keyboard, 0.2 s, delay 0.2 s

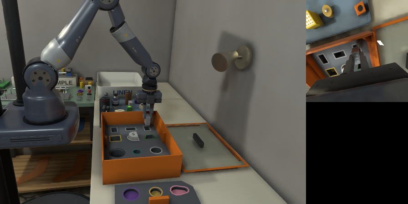R 4 438 957, -1 100 0, 97 1 22, 19. Base. Camera 533, 2 36 93, 100 -7 0

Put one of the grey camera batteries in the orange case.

> f2 x10
